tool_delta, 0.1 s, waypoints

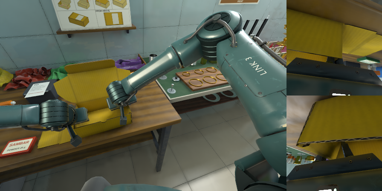R -92 409 421, -6 81 58, -93 16 -33, 42. L -274 412 327, -20 82 54, -94 0 -34, 2. Base. Camera 439, 0 64 77, 100 0 0

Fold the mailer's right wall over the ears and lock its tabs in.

R499493502501501500470 L500501501500500500498 B500500500
